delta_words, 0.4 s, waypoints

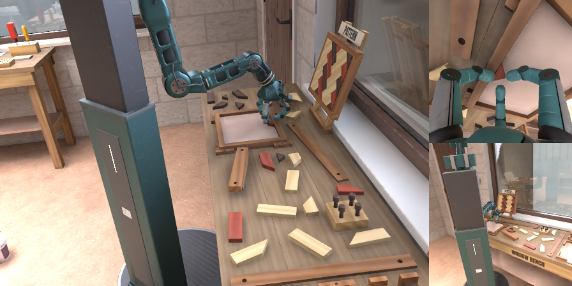R 145 648 1315, -5 100 3, -100 -5 -6, 25, tips 0 -21 136, 18 10 137, -18 10 137. Base. Camera 1479, -5 48 88, 100 10 0

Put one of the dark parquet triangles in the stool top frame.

R left 20 up 43 away 44 tipnear 1 cw 11 open 10t500495501i505503500m495503500 B500500500
